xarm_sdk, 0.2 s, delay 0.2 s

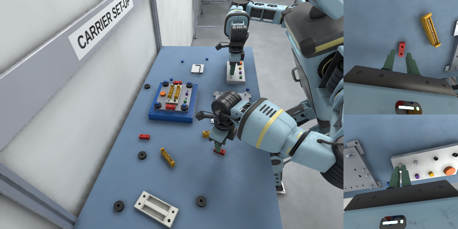R 394 -77 62, 0 0 -100, 0 -100 0, 7. L 451 401 52, 0 0 -100, -46 -89 0, 30. Base. Camera 503 846 670, 19 -68 -71, -98 -18 -9
right.set_servo_cartesian([393.8, -76.6, 62.5, -179.9, -0.1, -0.1])
right.set_gripper_position(50)
left.set_servo_cartesian([450.5, 400.9, 51.6, 180.0, 0.0, -27.7])
left.set_gripper_position(230)
base.move(0.0, 0.0, 0.0)

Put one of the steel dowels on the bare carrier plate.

right.set_servo_cartesian([389.9, -37.0, 83.8, -180.0, 0.0, -0.1])
right.set_gripper_position(1)
